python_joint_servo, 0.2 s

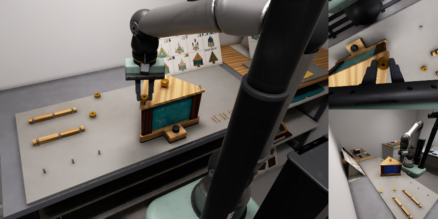R joints -7 -9 9 122 2 67 -144, 351 99 204, 0 0 -100, 34 94 0, 25. Torso joints 462. Base. Camera -210 366 660, 66 -40 -63, -48 -88 6
arm.servo_j([-0.126, -0.153, 0.165, 2.124, 0.027, 1.168, -2.513])
arm.gripper.move(0.025)
torso.move(0.462)
base.move(0.000, 0.000, 0.000)

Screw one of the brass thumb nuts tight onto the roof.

arm.servo_j([-0.126, -0.149, 0.165, 2.132, 0.027, 1.156, -2.513])
arm.gripper.move(0.015)
